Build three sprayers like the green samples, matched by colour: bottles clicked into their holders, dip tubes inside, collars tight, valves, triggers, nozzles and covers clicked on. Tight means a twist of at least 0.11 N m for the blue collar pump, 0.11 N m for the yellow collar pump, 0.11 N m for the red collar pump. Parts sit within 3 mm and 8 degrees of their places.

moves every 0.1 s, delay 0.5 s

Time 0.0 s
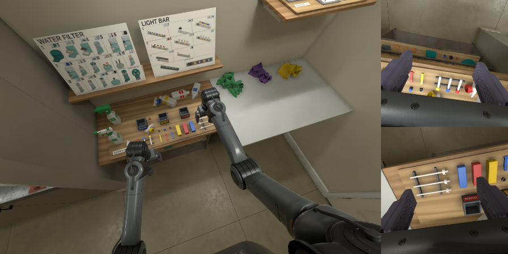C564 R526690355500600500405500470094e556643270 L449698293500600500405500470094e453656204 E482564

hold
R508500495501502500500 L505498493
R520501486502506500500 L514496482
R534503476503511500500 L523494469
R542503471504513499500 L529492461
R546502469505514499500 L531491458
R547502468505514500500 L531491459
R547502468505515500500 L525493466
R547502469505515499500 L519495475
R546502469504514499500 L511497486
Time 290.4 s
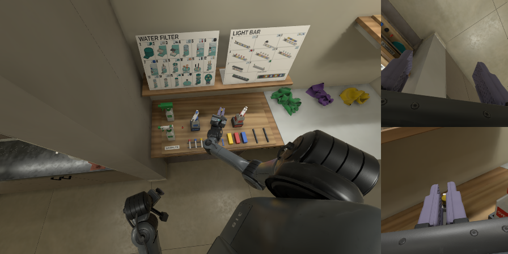C564 R557701380533512594594500467012e573652267 L461687240500600500436500423094e491652157 E450565

R499508498498500500500
R499510497497499500500
R499513496496499500500
R499513496
hold
hold
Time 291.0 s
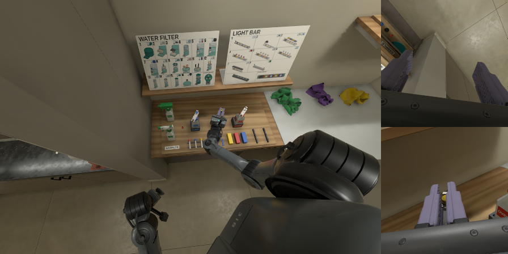C564 R557702380533511594594500467012e572652268 L461687240500600500436500423094e491652157 E450565

R499508497
R500505498497500501500
R500502499499500501500
R500499500500500501500
R500498500
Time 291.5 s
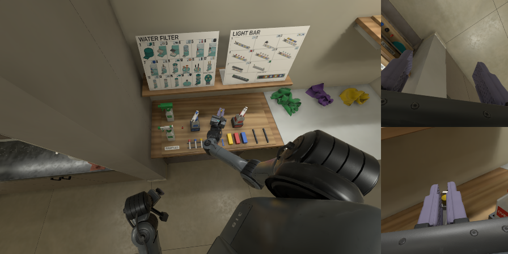C564 R557703380533511594594500467012e572652268 L461687240500600500436500423094e491652156 E450565

hold
hold
R500498500501500500511
hold
hold
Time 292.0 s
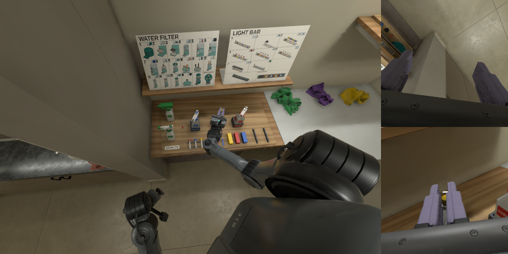C564 R557702380533512594594500467012e572652268 L461687240500600500436500423094e491652157 E450565

hold
hold
hold
hold
hold
R496495488500499501500
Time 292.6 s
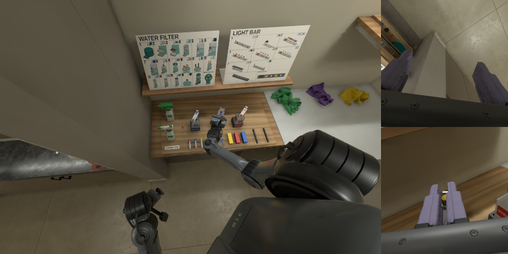C564 R557702380533512594594500467021e572652268 L461687240500600500436500423094e491652157 E450565

R493487476500498504503
R495481465501494514500e533495460
R498475461502490525500
R499475458500487533500
R496478460498487539500
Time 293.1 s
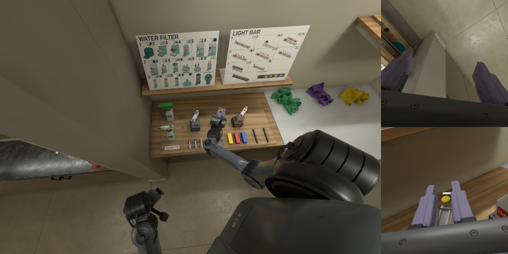C564 R556701378532512594595501468023e574652266 L461687240500600500436500423094e491652157 E450565

R494485466496489542500
R492493472493490543500
R490502480490493543500
R490510486487496543500
R488520494484500544500
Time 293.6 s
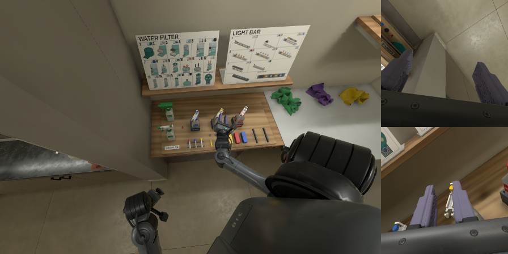C564 R554689357506523597587547483026e599643243 L461687240500600500436500423094e491652157 E450565

R488526499482503542500
R488526503484504535500
R490522505487504527500
R495513504492503515500
hold
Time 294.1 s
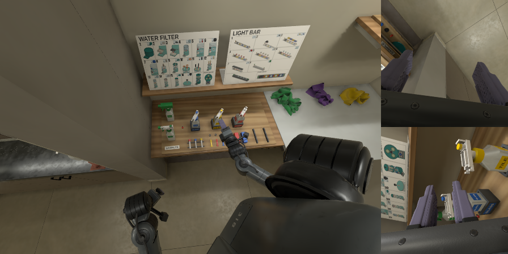C564 R549692347474534590528592473026e614633236 L461687240500600500436500423094e491652157 E450565

hold
hold
R500500500500500500500
B506506500
B516516500
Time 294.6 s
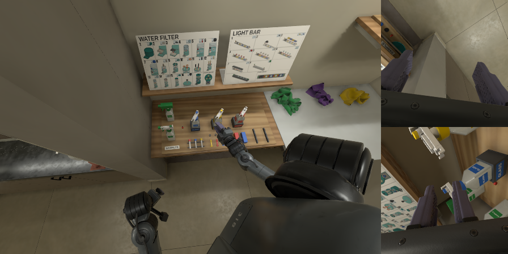C564 R545701348464539585488588455026e611636239 L461687240500600500436500423094e491652157 E450565

B526526500
B534534499
B538538499
B539539499
B535536500
B529529500
